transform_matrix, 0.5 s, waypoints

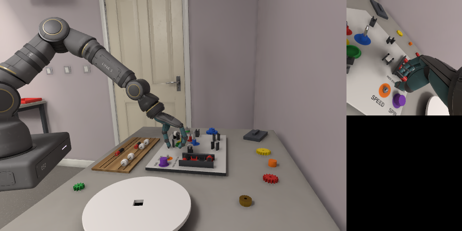R 568 17 68, 1 0 -100, 94 -34 1, 26, tips 12 20 104, 20 59 106, 5 59 105. Base. Camera 502 -658 319, 10 97 -22, 99 -11 -5
matrix: 0.341 0.940 0.012 0.568 0.940 -0.341 0.002 0.017 0.006 0.011 -1.000 0.068; gripper: 0.026; thumb: 0.012 0.020 0.104; index: 0.020 0.059 0.106; middle: 0.005 0.059 0.105
base: 0.000 0.000 0.000

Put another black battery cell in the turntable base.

matrix: 0.336 0.942 -0.002 0.417 0.942 -0.336 -0.007 0.097 -0.007 0.000 -1.000 0.054; gripper: 0.027; thumb: 0.013 0.019 0.104; middle: 0.006 0.060 0.105
